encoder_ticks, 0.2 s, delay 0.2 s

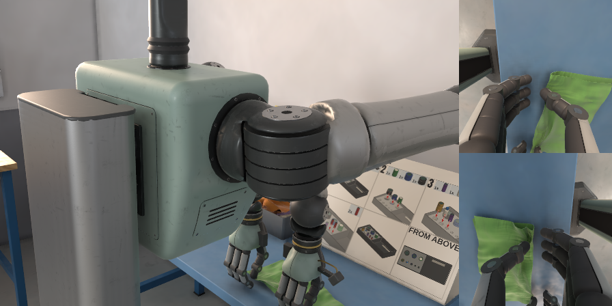R joints 97 19 -125 130 -60 -17 17, 324 -99 28, 2 0 -100, -100 4 -2, 18, tips 0 -18 145, 23 17 146, 0 17 147, -23 17 146. L joints 91 17 -119 126 -66 -17 13, 332 70 25, 2 0 -100, 100 -4 2, 15, tips 0 17 145, 23 -15 147, 0 -16 146, -23 -15 147. Torso joints 795. Base. Camera -395 -619 647, 66 69 -30, 73 -68 2
3149,2267,622,3531,1367,1860,2242,18,0,-18,145,23,17,146,0,17,147,-23,17,146,3088,2243,697,3484,1298,1859,2197,15,0,17,145,23,-15,147,0,-16,146,-23,-15,147,795,0,0,2048

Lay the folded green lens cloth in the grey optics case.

3150,2255,631,3566,1351,1854,2289,27,0,-23,145,23,21,146,0,22,147,-23,21,147,3099,2234,700,3526,1291,1860,2244,23,0,20,145,23,-19,147,0,-19,146,-23,-19,147,794,0,0,2048
